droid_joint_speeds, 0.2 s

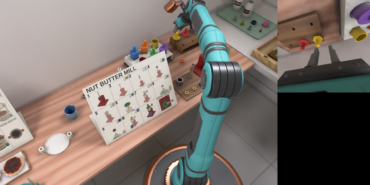R joints 47 6 97 17 55 -39, 607 -504 144, 43 -11 -90, 25 97 1, 33. Base. Camera -11 463 1006, 42 -43 -80, -72 -70 0

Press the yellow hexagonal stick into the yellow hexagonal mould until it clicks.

[0.07, 0.08, -0.03, 0.04, -0.02, -0.09, 0.70, 0.000, 0.000, 0.00]
